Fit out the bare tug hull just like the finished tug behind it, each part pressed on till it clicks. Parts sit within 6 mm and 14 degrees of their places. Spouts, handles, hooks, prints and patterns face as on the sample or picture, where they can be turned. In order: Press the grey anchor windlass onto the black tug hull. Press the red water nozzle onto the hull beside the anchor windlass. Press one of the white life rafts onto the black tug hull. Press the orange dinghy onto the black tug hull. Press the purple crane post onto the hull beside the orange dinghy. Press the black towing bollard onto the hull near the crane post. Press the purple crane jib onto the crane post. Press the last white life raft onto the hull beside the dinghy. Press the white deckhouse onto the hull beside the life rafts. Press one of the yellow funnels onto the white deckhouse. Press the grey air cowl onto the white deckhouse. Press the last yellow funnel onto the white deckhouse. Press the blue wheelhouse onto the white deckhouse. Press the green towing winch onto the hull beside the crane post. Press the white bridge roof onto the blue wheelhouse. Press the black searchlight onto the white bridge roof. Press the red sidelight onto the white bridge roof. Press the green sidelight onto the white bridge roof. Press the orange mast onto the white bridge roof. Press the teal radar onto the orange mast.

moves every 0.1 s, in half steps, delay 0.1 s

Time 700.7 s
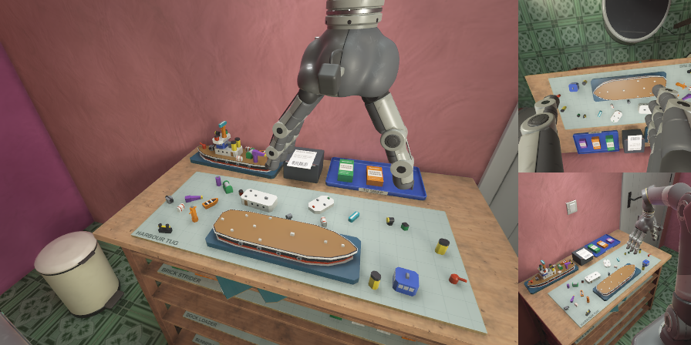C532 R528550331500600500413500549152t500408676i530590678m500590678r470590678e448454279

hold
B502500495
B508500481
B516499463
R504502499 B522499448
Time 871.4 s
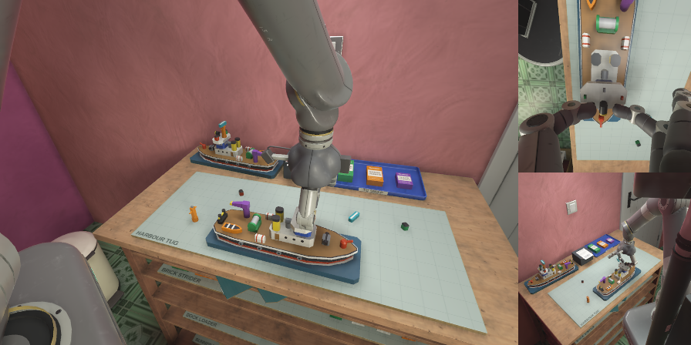C532 R525595355501600503533497594028t500474657i530621661m500525660r470621660e475461297

R474470532500494500500r500503497
R456476557498486500500i500503497m500501500
R443488574498480500500i500505496
R438502579500476500500t500500501
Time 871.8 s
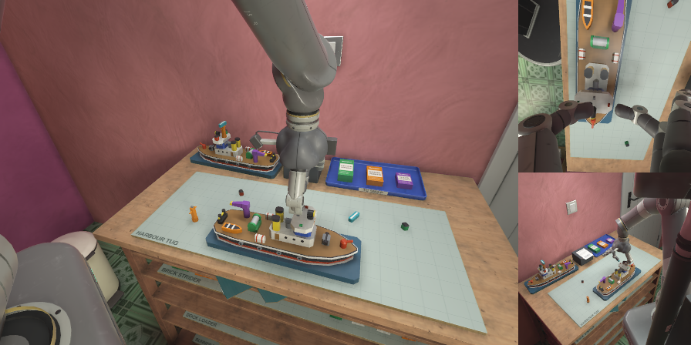C532 R517590366501600502525498597033t500471657i530620661m500527660r470624657e471460301

R438510579500472500500
R438514581498470500500
R438518579498468500500i500503497
R438522579500468500500
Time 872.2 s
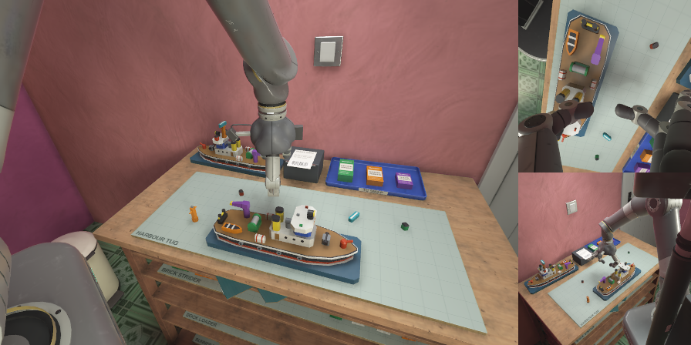C532 R503593384500600501502499600033t500471658i530623659m500527660r470624657e472465311

R440526579500468500500
R442532577500470500500
R441538575500470500500
R443544572500470500500
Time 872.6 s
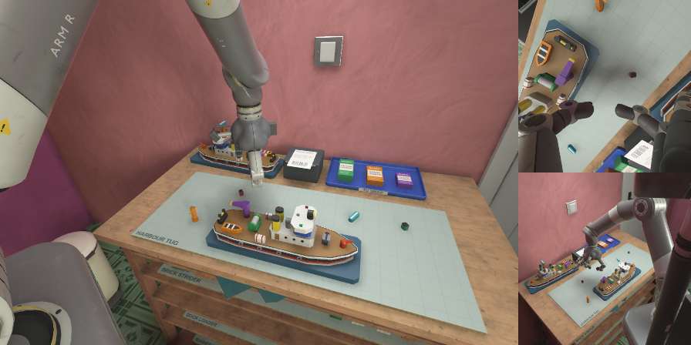C532 R490600401500600500478500598033t500471658i530622659m500527660r470624657e473472324

R449556565500474500500
R459564553502480500500
R477564531502486500500
R492554510502492500500
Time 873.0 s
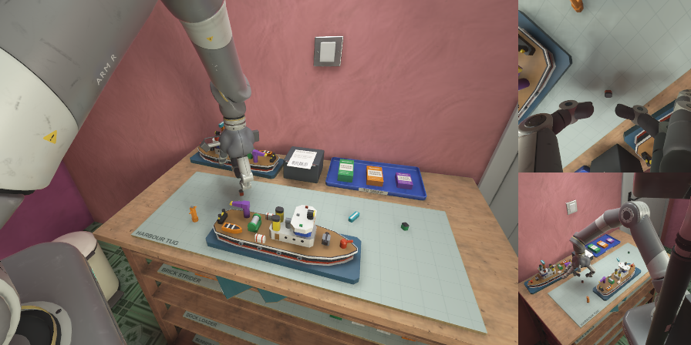C532 R481614413500600499462501593033t500471658i530622659m500527660r470624657e474483336

R500534500
R502516500
hold
R500502500
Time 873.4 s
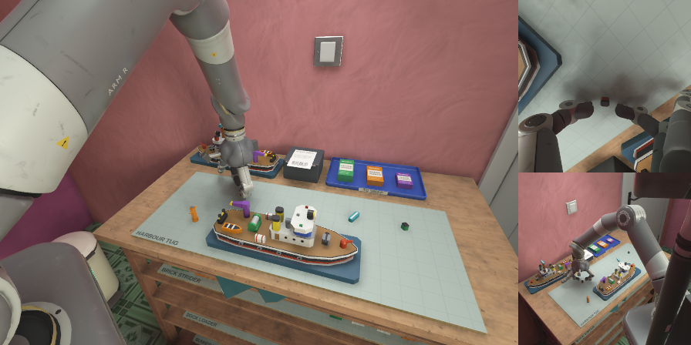C532 R481619413500600500461500592033t500471658i530622659m500527660r470624657e474486338

hold
R500500498
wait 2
R500510500t500505500i500502498m500495500
R500520498
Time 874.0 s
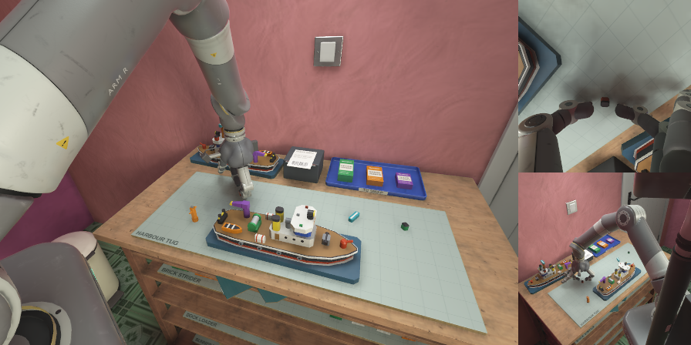C532 R481620413500600500461500592031t500472658i530622659m500526660r470624657e474486338

R500520498m500495500
R500514500t500503500i500503497m500495500
R500508500t500503500m500495500
R500504500m500495500
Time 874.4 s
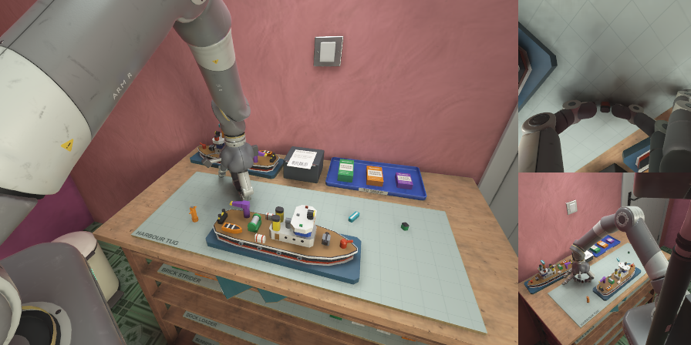C532 R481623413500600500461500592020t500476658i530621660m500519660r470624657e475488340

Rt500504499m500495500
Rt500504499m500495500
Rt500504500m500495500
Rt500500499m500498499
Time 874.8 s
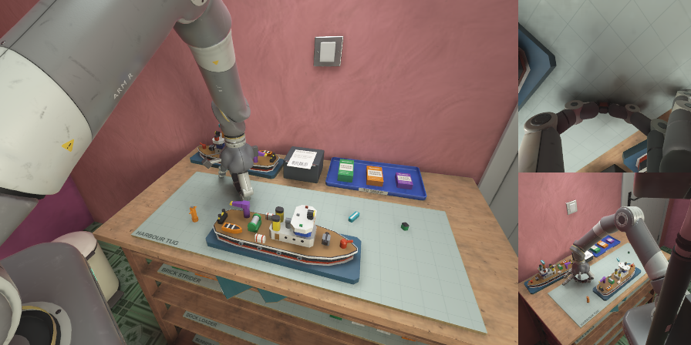C532 R481623413500600500461500592012t500479658i530621661m500515661r470624657e475488340

R500498500t500501498i500502499m500496497r500496503
R502488500500492500500t500503497i500497502m500493495r500493506
R504472497498482500500i500493506r500492506
R513448485498476498500t500505498i500492506m500493497r500492506
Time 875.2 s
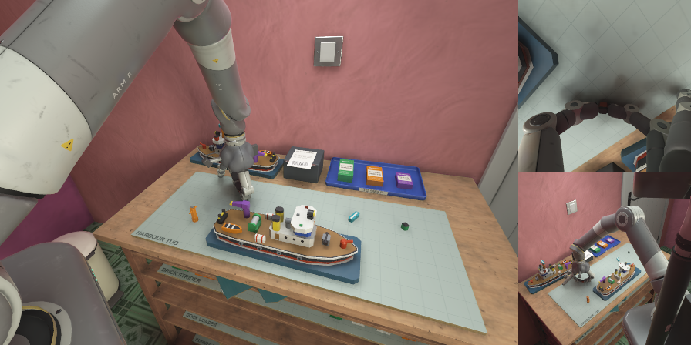C532 R481620413500600499455501589011t500479657i530618663m500514659r470618662e475487338

R523430473498474498500i500492506r500492506
R538424456498472500500i500492505r500492505
R552428443498472500500i500492505r500492505
R560438433498474498500i500492505r500492505
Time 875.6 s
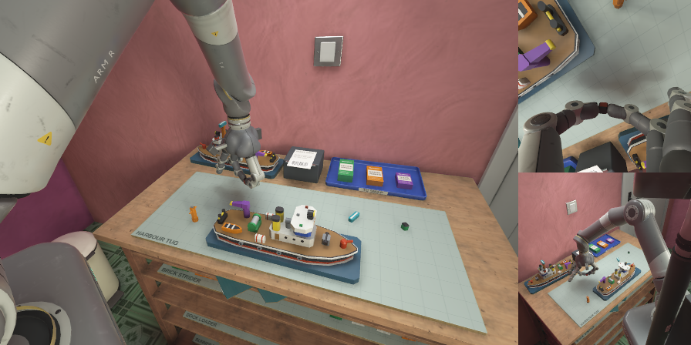C532 R489604404501600499437502578011t500479657i530608670m500514659r470608669e476476326

R562446429498474498500i500492505r500492505
R565454426498472498500r500492504
R567460426498472498500r500491504
R569466423496474499500
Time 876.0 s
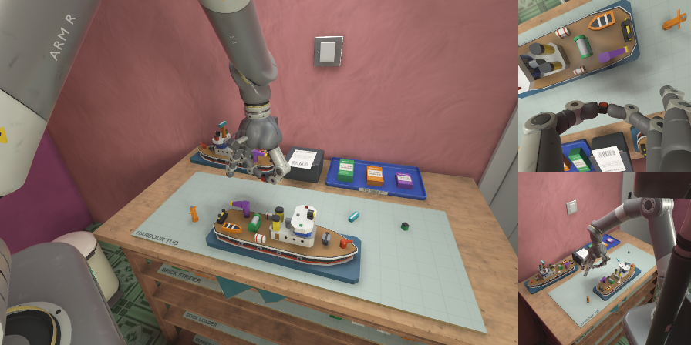C532 R503594387503600499422504563011t500479657i530600674m500514659r470598674e478468311

R568470421496474499500
R570478421498474498500e511484441
R571486423498474498500
R559504436498472498500
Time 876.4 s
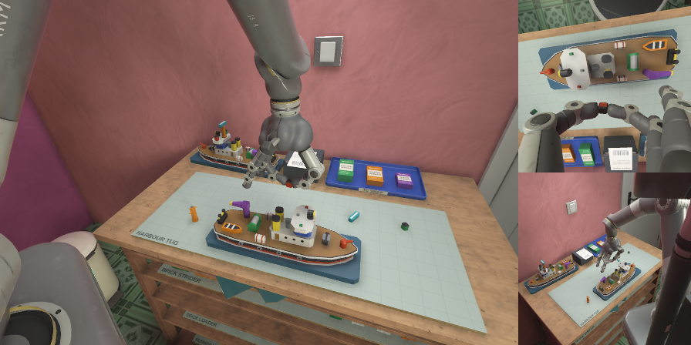C532 R519589369505600498411505546011t500479657i530600675m500514659r470595676e479464298

R542518453500474498500
R522526475500484498500
R509524492
R500516500
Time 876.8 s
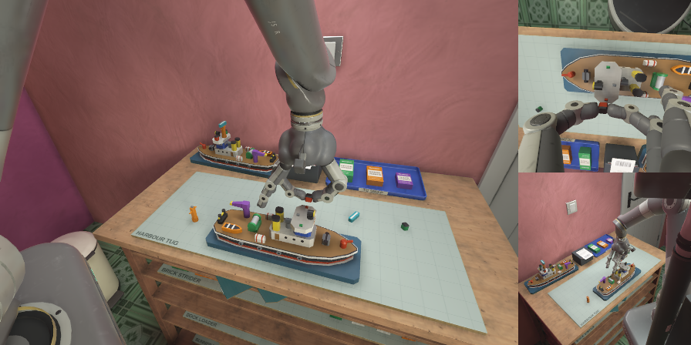C532 R525593363506600499406506533011t500479657i530600675m500514659r470595676e482465295

R498508500
hold
R500502500
hold
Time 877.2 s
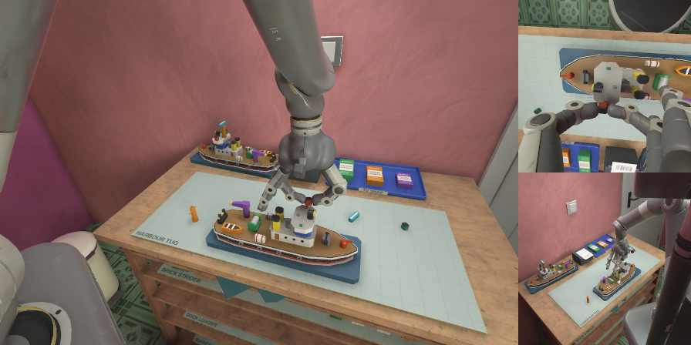C532 R524595363506600498406506534011t500479657i530600675m500514659r470595676e483465295

hold
hold
R496502501
R492506502500502500500
R494506501
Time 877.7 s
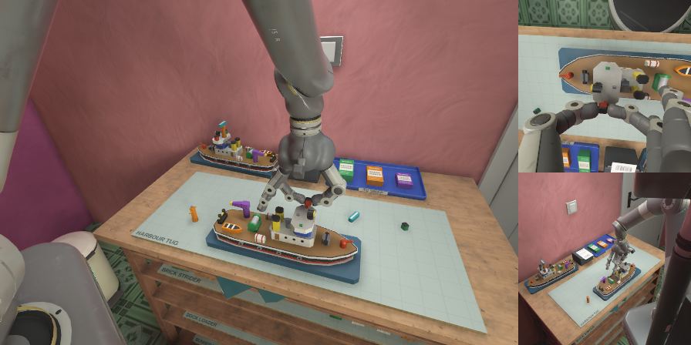C532 R524595363506600498406506534011t500479657i530600675m500514659r470595676e483465296

R498508500
R502512500
R502516500
R500510500
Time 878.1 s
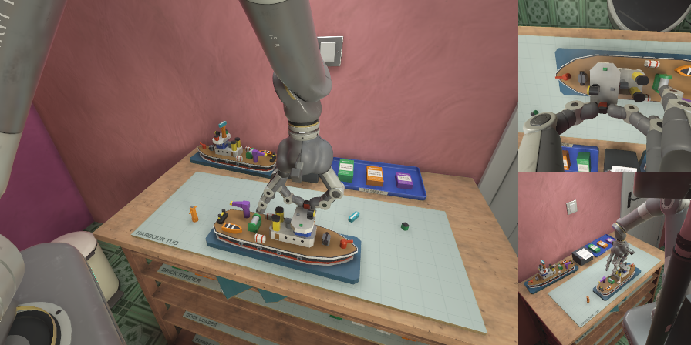C532 R524598363506600498406506535011t500479657i530600675m500514659r470595676e484466297

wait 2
R500500500t500502499m500497499
Rt500500501m500499500
R500500500t500498500m500501500
Rt500497500m500503500
Rt500496500m500504500
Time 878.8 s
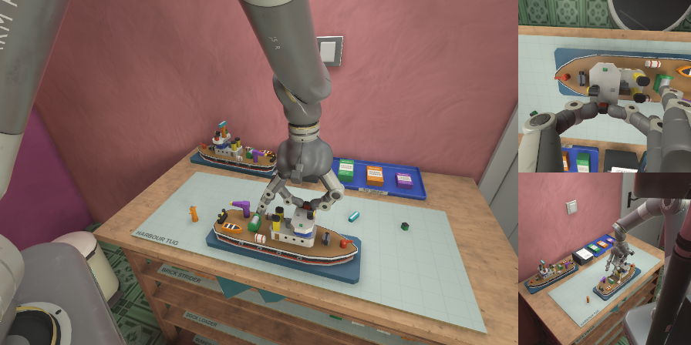C532 R523598363506600498406506535014t500478658i530600675m500515659r470595676e484466297

Rt500494500i500507496m500508500r500509496
Rt500497500i500514491r500516492
Rt500499500i500514491m500505501r500517490
R502494500500502500500t500498500i500513491m500505501r500516489
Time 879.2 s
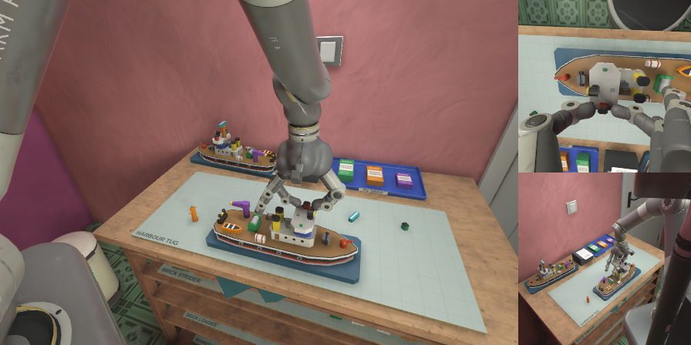C532 R523598363506600498406506535025t500473658i530609669m500522659r470606670e484466297

R504484501500512502500t500497500i500512491r500514490
R515472501500520502500i500509493m500503500
R544468504500526502500m500502500r500506495
R573470508500532502500i500503497
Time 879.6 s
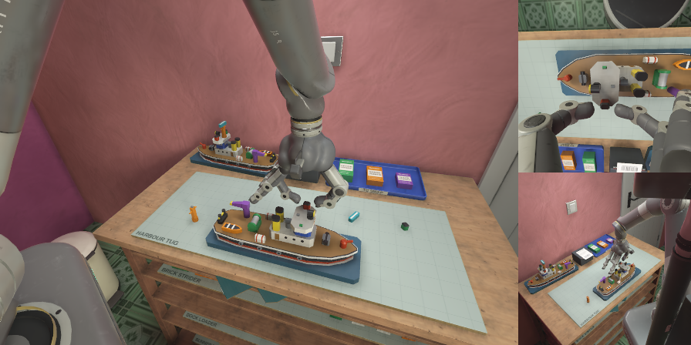C532 R526593363505600498411505544032t500471657i530622659m500526660r470623659e483466296

R589484509500534502500
R592496511500532502500
R592504511500532500500
R592512511502532500500
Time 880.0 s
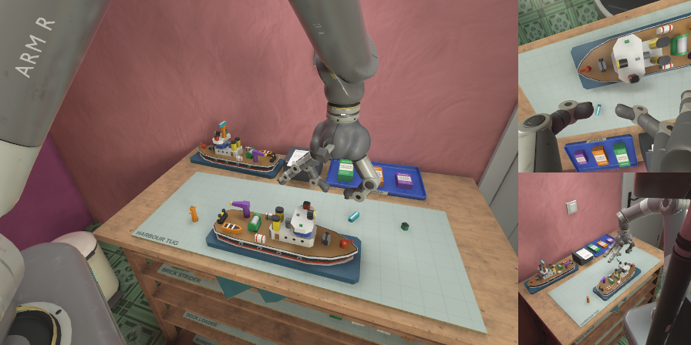C532 R546590365502600497425504566033t500470657i530624657m500527660r470624657e492474300

R591518509502532500500
R589522509502532500500
R587526509502532500500
R585532510502532500500
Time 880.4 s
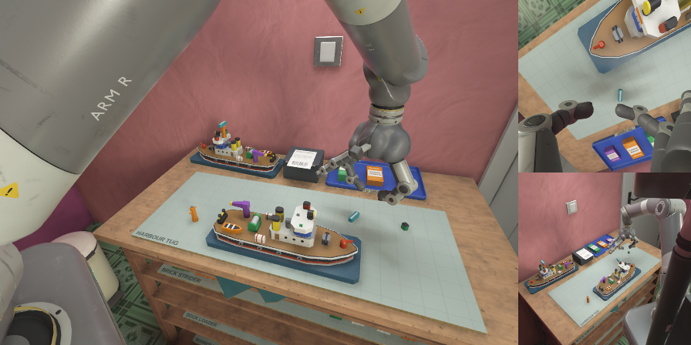C532 R566594367501600498444502583033t500470657i530624657m500527660r470624657e503487305

R583540508502532500500
R577550509502532500500
R567562507504532497500
R550570507504530497500
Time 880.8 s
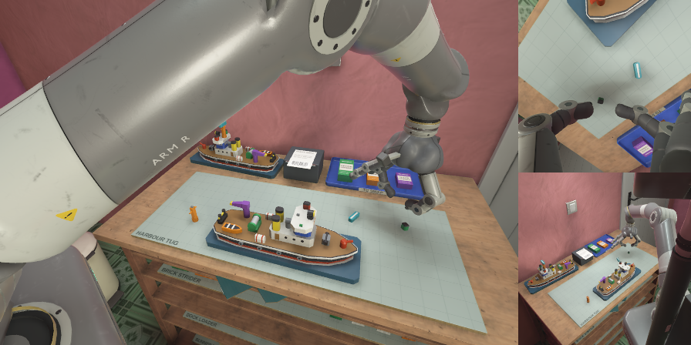C532 R583604369499600499466501594033t500470657i530624657m500527660r470624657e512505311

R527566503502522498500
R511556502502514498500
R502534502
R500516500502502500500
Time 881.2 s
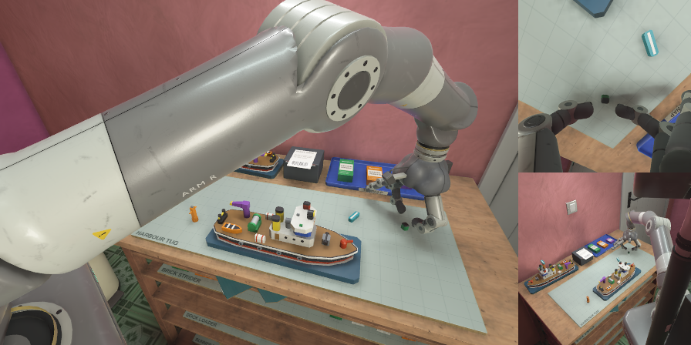C532 R589618369500600500481500598033t500470657i530624657m500527660r470624657e515514314

hold
R500502500
hold
hold
R500510500t500506500m500495500
